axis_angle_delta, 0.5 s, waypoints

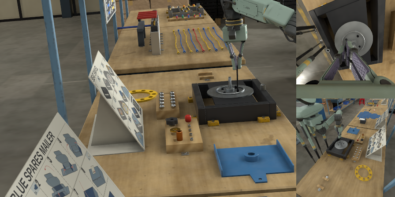R 514 -7 180, -3 1 -100, 96 -29 -3, 4. Base. Camera 797 1758 614, 4 -96 -29, -100 -1 -9

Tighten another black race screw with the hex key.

position: -0.1 0.1 -0.1; rotation: 0.01 0.00 -1.00 66.6; gripper: 0.0
